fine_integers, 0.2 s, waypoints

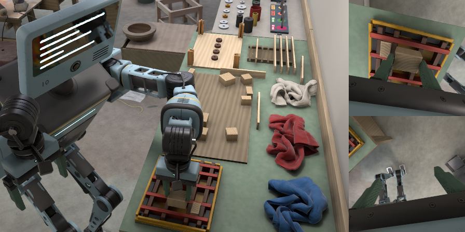R 414 -278 272, 0 0 -100, 0 -100 0, 110. L 592 8 97, 1 0 -100, -92 -38 -1, 52. Base. Camera 999 -546 930, -47 62 -62, 80 60 -1
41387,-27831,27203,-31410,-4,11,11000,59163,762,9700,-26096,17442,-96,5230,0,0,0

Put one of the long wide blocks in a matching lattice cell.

41375,-27764,27247,-31409,1,3,11000,59220,885,8991,-26133,17410,-164,4231,-1,13,1
